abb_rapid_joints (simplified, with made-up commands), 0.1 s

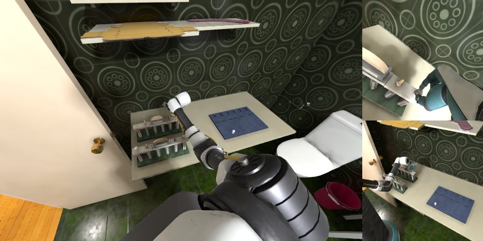R joints 30 21 75 8 -70 16, 583 -424 169, 0 0 -100, 93 -36 0, 6, tips 16 32 124, 16 61 125, 7 45 63, -10 43 56, -22 42 51. Torso joints 461. Base. Head -38 46. Camera 55 -55 764, 55 -43 -72, -62 -79 0
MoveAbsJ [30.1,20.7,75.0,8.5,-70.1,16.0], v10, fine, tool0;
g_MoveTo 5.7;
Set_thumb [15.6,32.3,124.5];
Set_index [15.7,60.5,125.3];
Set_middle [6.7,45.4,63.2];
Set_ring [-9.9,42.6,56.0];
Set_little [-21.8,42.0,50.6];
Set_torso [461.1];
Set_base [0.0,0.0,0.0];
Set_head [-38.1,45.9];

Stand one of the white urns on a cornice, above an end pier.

MoveAbsJ [30.0,20.9,74.8,8.6,-69.9,15.9], v10, fine, tool0;
g_MoveTo 0.0;
Set_thumb [17.1,43.7,121.2];
Set_index [17.7,49.8,122.4];
Set_middle [6.7,45.0,63.4];
Set_ring [-10.3,42.0,56.4];
Set_little [-21.5,42.1,50.5];
Set_base [0.1,-0.3,0.0];
